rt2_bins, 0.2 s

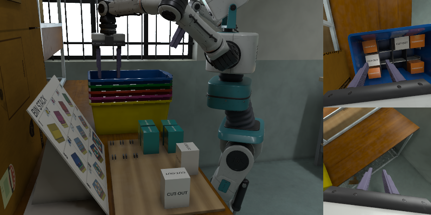R 425 -328 1208, 44 9 -89, -20 -96 -20, 38. L 495 357 1126, 1 0 -100, -83 -56 -1, 64. Base. Camera -95 1447 1330, 30 -91 -27, -95 -32 2

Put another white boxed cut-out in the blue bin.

0 128 128 128 128 128 128 180 93 139 146 128 128 128 119 128 128 128
